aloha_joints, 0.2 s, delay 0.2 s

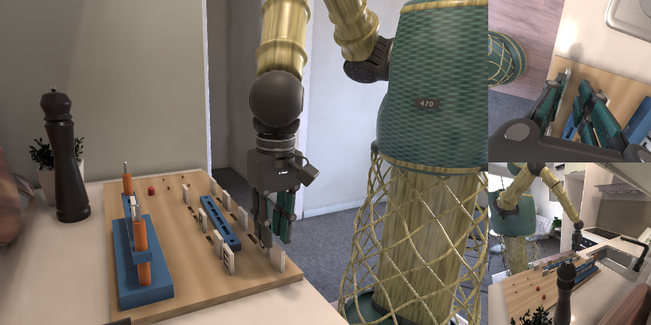R joints 129 3 16 95 -24 -38 -35, 786 -105 90, 0 -1 -100, 88 -47 0, 23. Torso joints 730. Base. Camera 1230 187 381, -74 -60 -30, -63 78 0
[2.257, 0.049, 0.280, 1.663, -0.417, -0.664, -0.604, 0.21, 0.730, 0.000, 0.000, 0.000]

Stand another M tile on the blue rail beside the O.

[2.253, 0.041, 0.283, 1.674, -0.414, -0.650, -0.595, 0.21, 0.730, 0.000, 0.000, 0.000]
